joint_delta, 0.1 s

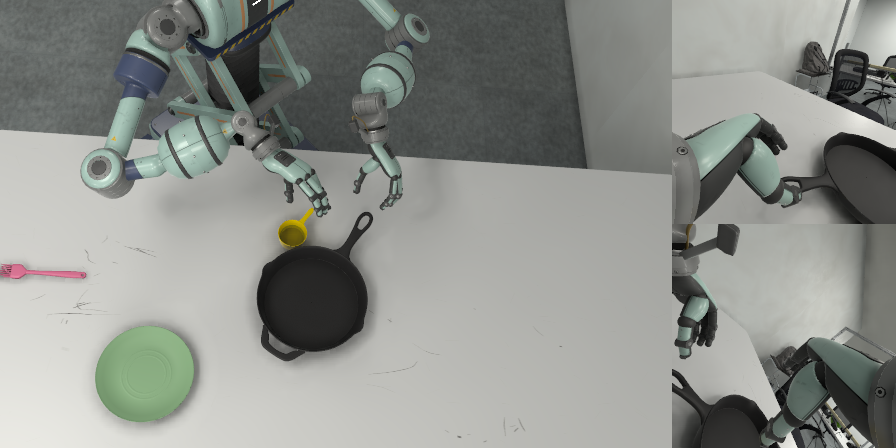R joints 58 61 -54 137 18 -75 53, 552 -231 242, 59 -14 -79, 80 23 56, 93, tips 15 -9 124, 21 98 127, 4 102 125, -12 103 122. L joints 62 17 -63 100 -152 74 -79, 612 -71 149, 16 -61 -78, -96 -28 3, 58, tips 15 -11 124, 21 -83 126, 4 -84 125, -12 -84 122. Torso joints 309. Camera 1009 -766 1685, -24 34 -91, 69 72 9

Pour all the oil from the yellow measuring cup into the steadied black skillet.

R503484462503510479428500t500500500i500505498r500500500 L495504490482496462477501t500500500i500500500m500500500r500500500
